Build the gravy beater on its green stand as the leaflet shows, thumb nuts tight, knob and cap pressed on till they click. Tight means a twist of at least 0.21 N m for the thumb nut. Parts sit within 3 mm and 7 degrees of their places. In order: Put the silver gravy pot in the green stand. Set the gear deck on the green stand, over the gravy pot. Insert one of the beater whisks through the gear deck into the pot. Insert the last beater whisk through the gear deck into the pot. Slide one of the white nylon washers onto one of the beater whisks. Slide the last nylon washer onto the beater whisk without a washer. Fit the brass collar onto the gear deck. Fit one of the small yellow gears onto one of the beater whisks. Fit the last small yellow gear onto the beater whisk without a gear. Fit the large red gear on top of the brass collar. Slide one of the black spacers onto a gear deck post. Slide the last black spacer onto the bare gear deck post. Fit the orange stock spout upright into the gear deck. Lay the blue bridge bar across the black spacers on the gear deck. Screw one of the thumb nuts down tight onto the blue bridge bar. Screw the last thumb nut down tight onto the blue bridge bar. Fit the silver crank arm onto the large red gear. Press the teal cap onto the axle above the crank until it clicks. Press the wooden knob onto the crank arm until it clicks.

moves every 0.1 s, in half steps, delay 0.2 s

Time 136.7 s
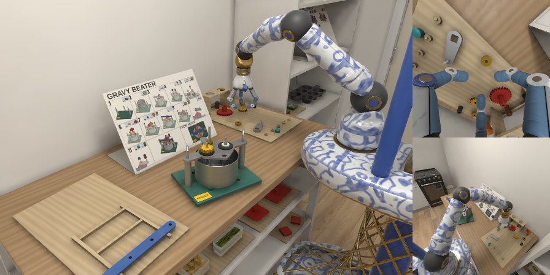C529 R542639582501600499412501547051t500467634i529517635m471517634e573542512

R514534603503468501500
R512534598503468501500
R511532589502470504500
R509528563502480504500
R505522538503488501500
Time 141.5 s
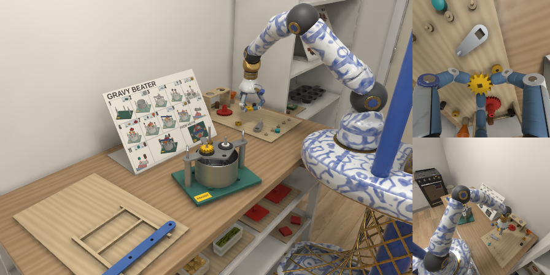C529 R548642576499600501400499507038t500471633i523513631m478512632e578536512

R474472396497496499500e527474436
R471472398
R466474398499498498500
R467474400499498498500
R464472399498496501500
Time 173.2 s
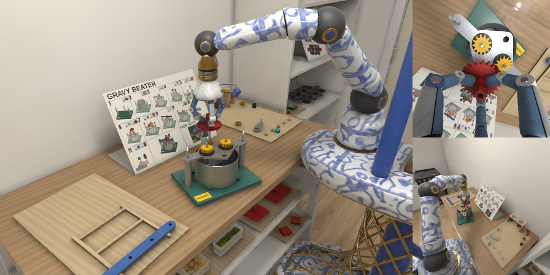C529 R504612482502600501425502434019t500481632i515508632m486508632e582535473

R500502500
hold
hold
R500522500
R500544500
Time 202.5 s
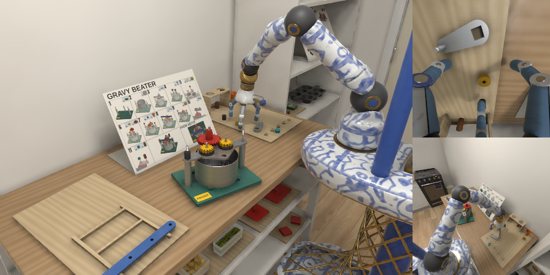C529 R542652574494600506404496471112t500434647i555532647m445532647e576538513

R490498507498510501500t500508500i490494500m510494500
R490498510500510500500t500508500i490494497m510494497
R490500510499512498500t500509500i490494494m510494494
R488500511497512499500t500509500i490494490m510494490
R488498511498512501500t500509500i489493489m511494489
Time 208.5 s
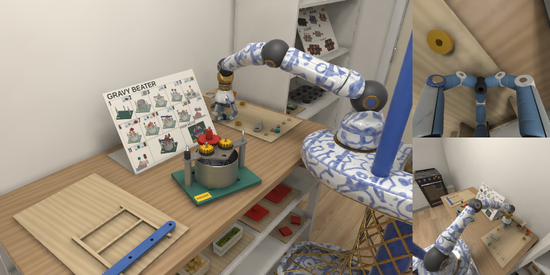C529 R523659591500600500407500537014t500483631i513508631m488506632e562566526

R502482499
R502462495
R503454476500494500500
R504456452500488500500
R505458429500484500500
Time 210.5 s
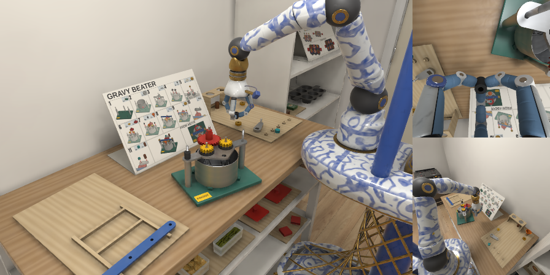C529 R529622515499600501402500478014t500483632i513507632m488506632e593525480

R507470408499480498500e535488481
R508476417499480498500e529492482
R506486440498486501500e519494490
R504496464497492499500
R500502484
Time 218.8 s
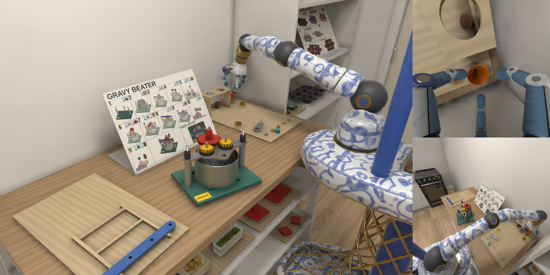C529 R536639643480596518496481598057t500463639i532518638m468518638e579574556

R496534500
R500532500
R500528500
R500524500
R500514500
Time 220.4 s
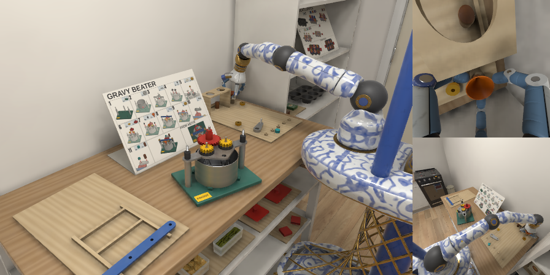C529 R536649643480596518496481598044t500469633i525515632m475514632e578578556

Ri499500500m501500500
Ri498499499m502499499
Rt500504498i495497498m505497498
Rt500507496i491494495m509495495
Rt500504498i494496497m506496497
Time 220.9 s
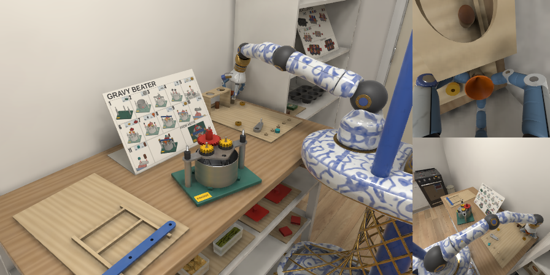C529 R536649643480596518496481598040t500470633i523514631m477513632e578578556

Rt500501500i498499500m503498500
Rt500502500i501501501m499501501
Rt500501501i500500502m500500502
Rt500500501i503502502m497502502
Ri503502501m496502501
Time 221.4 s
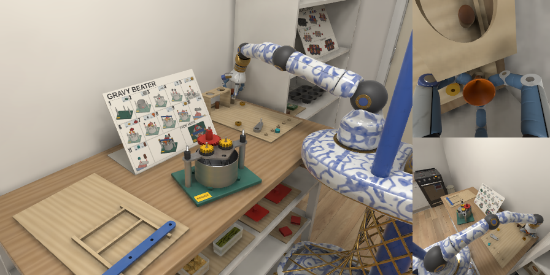C529 R536649643480596518496481598031t500474631i519511630m481511630e578578556

R500496500i503502501
R500480500t500499500i503501500
R503462496t500498500i503501501m498501501
R513452486501492497500i503501501m498502501
R523452472502480495500i502501501m498501501
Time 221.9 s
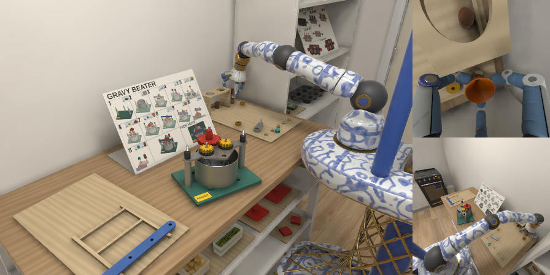C529 R536646643480596518496481598037t500473632i523513632m477513632e578578556

R539458450502462487500e482434446
R554464428504446482500
R553468413503438480500
R543470407501438481500
R528468404500436482500
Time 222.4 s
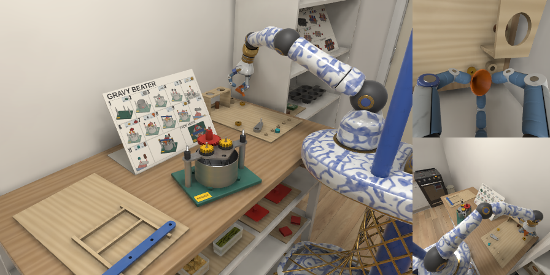C529 R546635630483597515463479590041t500472632i525514633m475514633e575561544

R513468400499436480500e505442429
R502468397499436480500e505450429
R492468396498436483500e513454432
R487468398497436486500e519458438
R483470400495438487500e520462444
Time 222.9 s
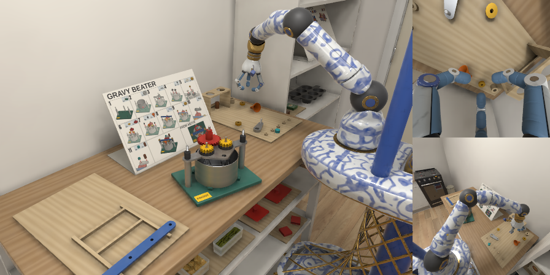C529 R550626602491599508415488551041t500472632i525514633m475514633e577541524

R481472401493440488500e521466450
R483478409493446488500
R489492433495460491500
R492502459495474496500
R494504480496488497500
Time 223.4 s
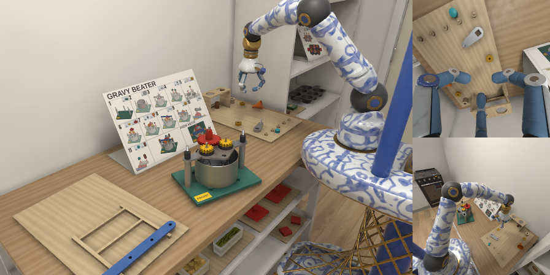C529 R546619576498600502400498499041t500472632i525514633m475514633e583530508

R499500494499496498500
R499500498
hold
hold
hold
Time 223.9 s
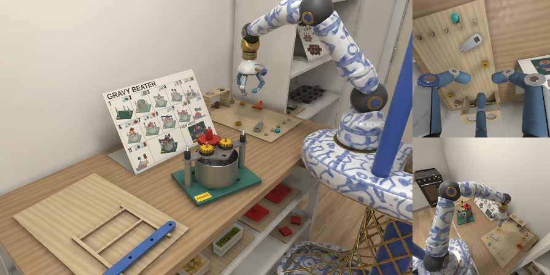C529 R545620572500600500400500491041t500472632i525514633m475514633e585529506

hold
hold
B500503500
B501511500
B502521500
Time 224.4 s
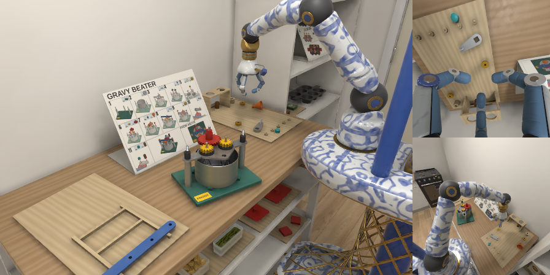C529 R545620572500600500400500491041t500472632i525514633m475514633e585529506

B502529501
B502536501
B503542500
B503546500
B503549501
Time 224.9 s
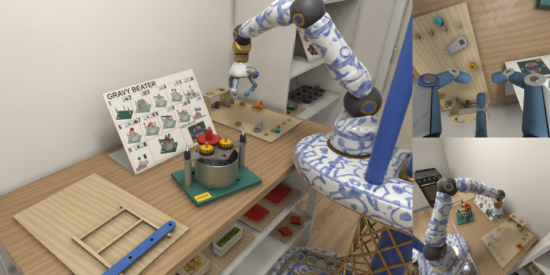C529 R535620562500600500400500491041t500472632i525514633m475514633e575529497

B504548501
B504547501
B503543501
B502538500
B502531500
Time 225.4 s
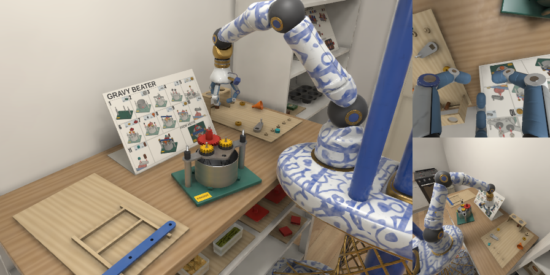C529 R515620543500600500400500490041t500472632i525514633m475514633e557529479

B502523500
B501514500
hold
hold
hold
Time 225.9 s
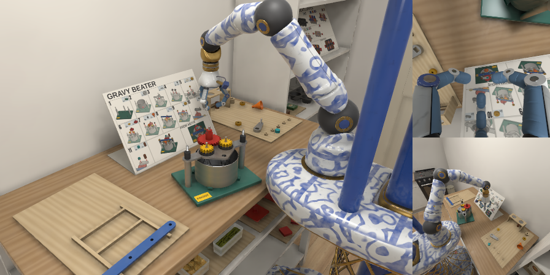C529 R506620534500600500400500490041t500472632i525514633m475514633e546529468

hold
hold
hold
R503488480
R506474456
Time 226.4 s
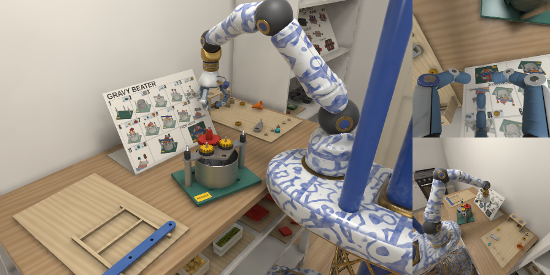C529 R506620534500600500400500490041t500472632i525514633m475514633e546529468

R512468428
R515468408
R516470397
R516472392
R516474392e580470476
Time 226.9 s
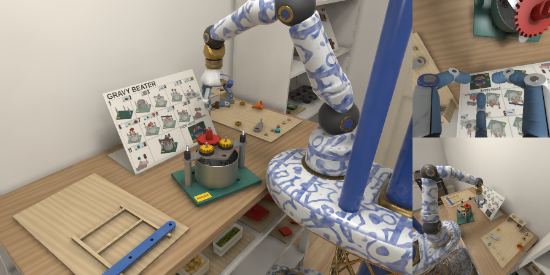C529 R509613516499600501400500490041t500472632i525514633m475514633e557521459

R516474392e581474491
R517478391497500499500
R516484390
R516496390
R516510392
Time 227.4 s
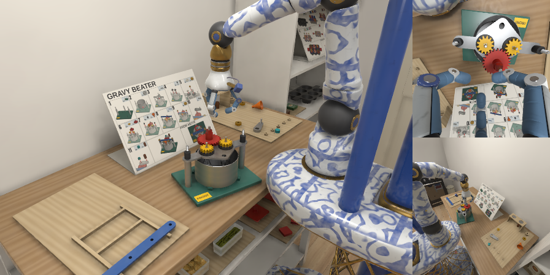C529 R513607486499600501400499490041t500472632i525514633m475514633e581513456

R512536412
R509558436
R506558465497500499500
R503542489
R500524500
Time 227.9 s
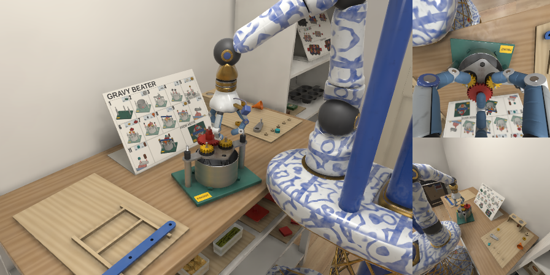C529 R516615463500600501400500490041t500472632i525514633m475514633e587512458

hold
R500502500
hold
hold
hold
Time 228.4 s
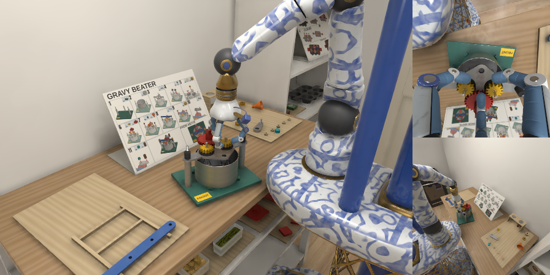C529 R516620463500600500400500490041t500472632i525514633m475514633e584512455

R501474502t500495502i504503502m496503502
R504448507500502500500t500492507i509506509m491506509
R518436526500506500500t500486513i513508513m487508513
R533436550500510500500t500484511i515508510m485508510e563500580
R547460572502514499500t500483506i515508505m485508505e564506579
R556488586502516499500t500483502i514508502m486508502e560512563
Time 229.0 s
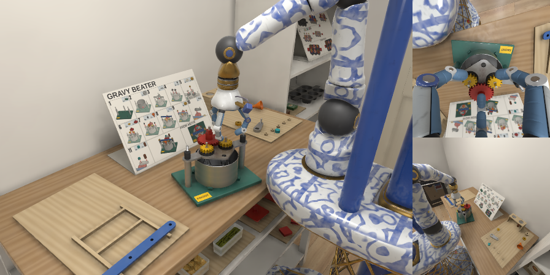C529 R518611465499600500400499492061t500462640i534520641m466520641e591511463

R560508593502516499500e557514549
R560518593501516497500m495503500e549512533
R556524593504518498500e537510519
R552526595504518498500e527508508
R549528596504518498500e514504504
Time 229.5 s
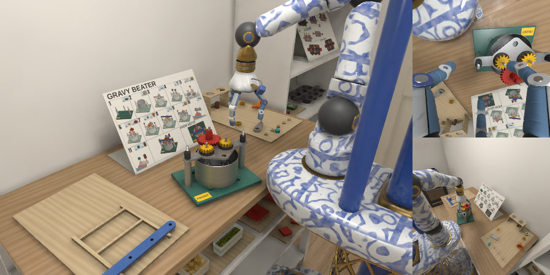C529 R533607488499600500400499507104t500440647i552530647m448530647e608514480

R542526598504518498500e499500503
R540526601502518499500e487498505
R536528603503516501500e482500514
R533528605504516500500e487508532
R530526604504518500500e497518549
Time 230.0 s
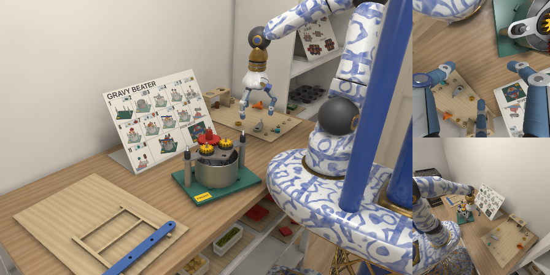C529 R545614514499600500403499523105t500440647i553530647m448530647e611516483

R528526605504518500500
R528526605504518500500
R526526606504518500500
R524526605504516500500
R522526606504516500500
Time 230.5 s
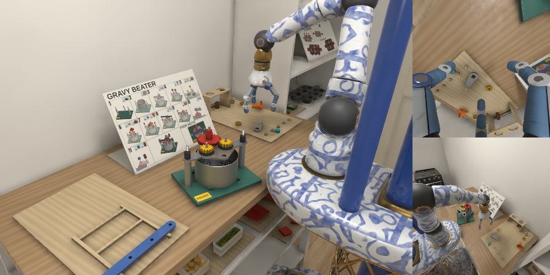C529 R554622543499600501408499539105t500440647i553530647m448530647e612522499

R520526607504518500500
R520526607504518500500
R520528607504518500500
R520528607503516501500
R519526605503516501500
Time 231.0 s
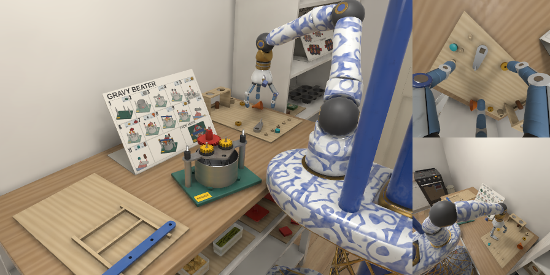C529 R560629572499600503415498553105t500440647i553530647m448530647e613536517

R519528605504518500500e487570552
R518528603504518500500e481578550
R519528601504516500500e478586548
R517528593504514500500
R513526568504510500500
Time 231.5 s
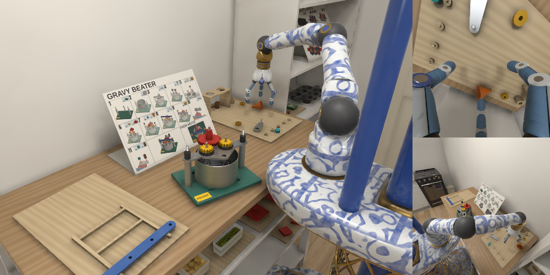C529 R565637601499600503425497566105t500440647i553530647m448530647e609556533

R507522539504506500500
R504510520504504500500
R501504511
hold
hold
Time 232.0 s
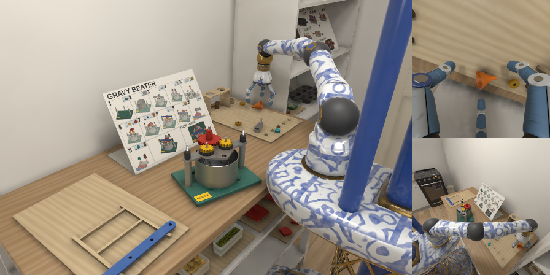C529 R568643616499600504431496572105t500440647i553530647m448530647e602571540

hold
R497518499
R496536500
R496544500
R495542498
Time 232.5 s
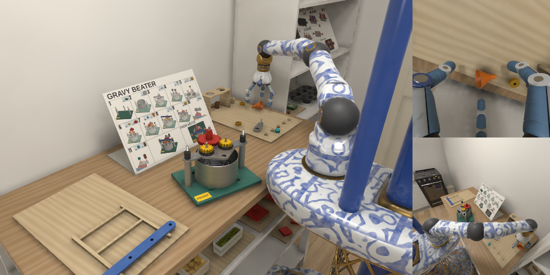C529 R568645617499600505431496572105t500440647i553530647m448530647e602572540

R494528492
R493512488
R493504483
R492500481
R492498480
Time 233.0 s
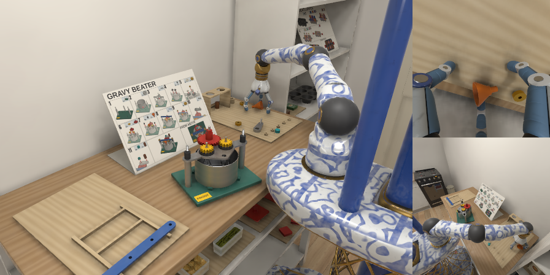C529 R567654616499600505431496572105t500440647i553530647m448530647e602575541

R492498477
R492500477
R491500478
R491498478
R492498477
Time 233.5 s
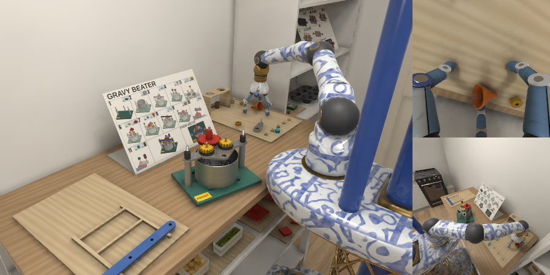C529 R564654610499600506431496572105t500440647i553530647m448530647e605570540

R492500477
R492500477
R495496487
R499488498
R499474503
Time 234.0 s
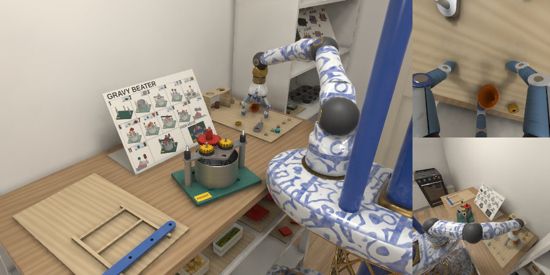C529 R562654604499600506431496572105t500440647i553530647m448530647e608566538

R499462503
R500460500
R500464500
R501478502
R501490502
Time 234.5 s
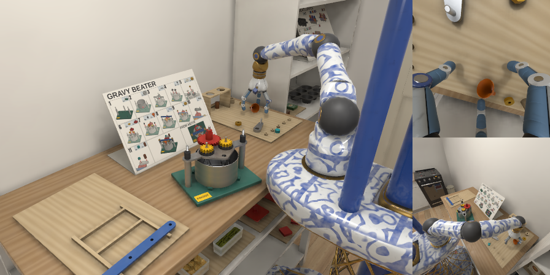C529 R562647603499600505431496572105t500440647i553530647m448530647e608563537

R500496500
hold
hold
hold
R501498502504484500500t500509500i496498500m505497500
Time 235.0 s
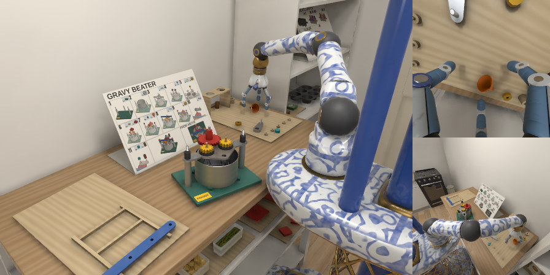C529 R562644604499600505431496572105t500440647i553530647m448530647e608562536

R501494506509466500500t500515500i491495500m509495500
R500490509512454501500i490495500m510494500
R498490510515446499500t500506500i490494500m510494500
R499490512518438495500i490494496m510494495
R499490512521430493500t500504499i491495494m506497498e522488491
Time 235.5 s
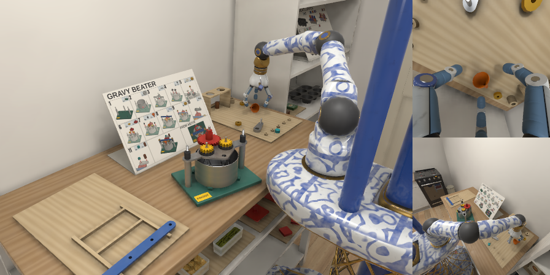C529 R562642605497599512414491550082t500454647i544526647m457525647e610561535

R500492513524424490500t500504497i496497496m504498495e524488490
R499492514527420486500t500505496i498499497m502499497e527494490
R499494516526416482500t500502500i498499500m502499500e527496490
R499496516529414478500t500506499i492496497m507496498
R499498516532418474500t500501500i499499500m502499500
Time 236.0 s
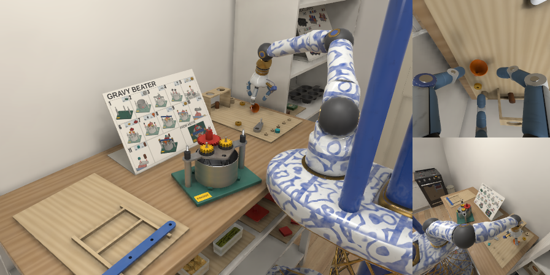C529 R561640610492595530402498479064t500459643i534520641m466520641e617558533

R499500516532418472500t500504498i496497499m505497498
R499502514533422469500t500507498i492495498m508495497
R499504514532426467500t500508497i490495496m510494496
R499506514531432465500t500496499i506504501m494503501
R500508513530438466500
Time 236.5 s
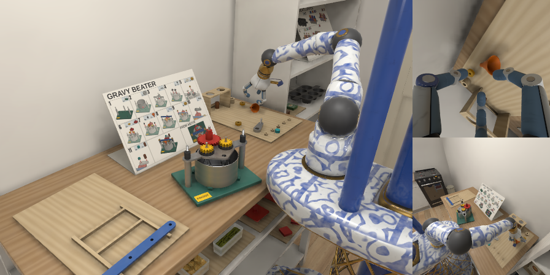C529 R561640615486586548449536422046t500466642i526515639m474515639e623558531

R499508512529446469500t500494500
R499506512525454471500
R500506509521464475500
R499506507517472480500
R502502504510484488500
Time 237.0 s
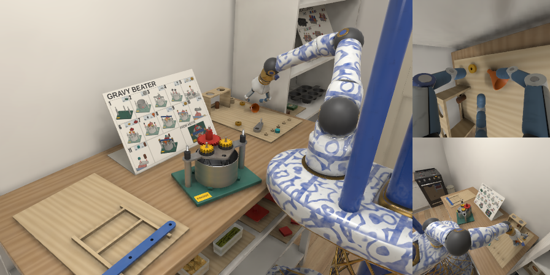C529 R561642619482577562509564423061t500461641i533519641m467519641e624557530

R500500500
hold
hold
hold
R500514500500498500500
R500528500
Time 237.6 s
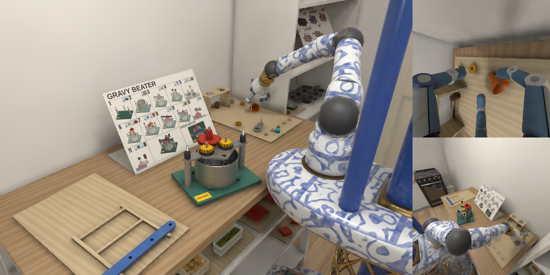C529 R561642619481574564521567429061t500461641i533520641m467519641e624557530

R500534500499496503500
R499534498499494503500
R500528500
R500524500
R500520500
